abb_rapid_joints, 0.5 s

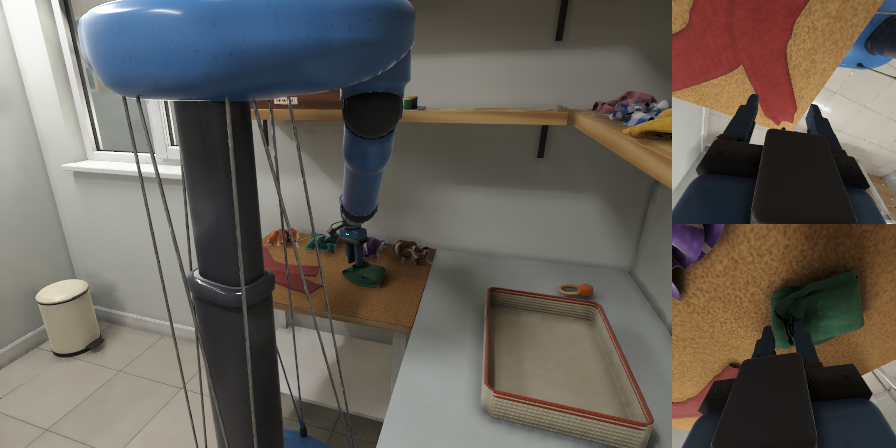R joints -34 36 46 -4 -86 51, 534 69 827, -3 -10 -99, -28 -95 10, 30. L joints 38 -15 126 0 -111 -102, 277 370 897, -1 0 -100, -90 -43 1, 70. Torso joints 737. Base. Camera -633 -570 1460, 80 49 -35, 52 -85 -2
T_ROB_R: MoveAbsJ [-33.8,36.3,45.6,-4.0,-86.4,50.6], vmax, fine, tool0;
T_ROB_R: g_MoveTo 30.4;
T_ROB_L: MoveAbsJ [37.7,-15.2,126.2,-0.4,-111.2,-102.2], vmax, fine, tool0;
T_ROB_L: g_MoveTo 69.9;
Set_torso [737.4];
Set_base [0.0,0.0,0.0];

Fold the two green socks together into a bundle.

T_ROB_R: MoveAbsJ [-32.8,32.6,57.0,-1.7,-91.5,52.5], vmax, fine, tool0;
T_ROB_R: g_MoveTo 46.4;
Set_base [0.0,-0.1,0.0];
